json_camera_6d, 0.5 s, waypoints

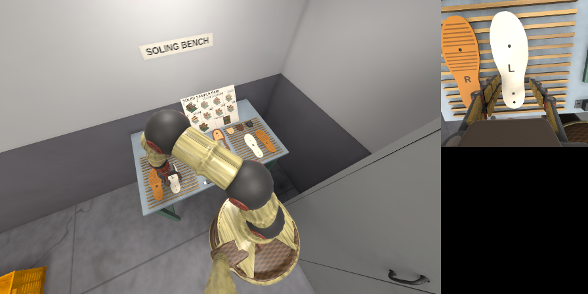R -304 213 954, 0 53 85, 92 -32 20, 69. Base. Camera 956, 0 -53 -85
{"arm": {"position": [-0.304, 0.213, 0.954], "rotation": [-0.380, -0.786, 0.487, 0.925, -0.324, 0.199], "gripper": 0.069}, "base": [0.000, 0.000, 0.000]}

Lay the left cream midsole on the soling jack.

{"arm": {"position": [-0.308, 0.221, 0.963], "rotation": [-0.380, -0.786, 0.487, 0.925, -0.324, 0.199], "gripper": 0.069}, "base": [0.000, 0.000, 0.000]}
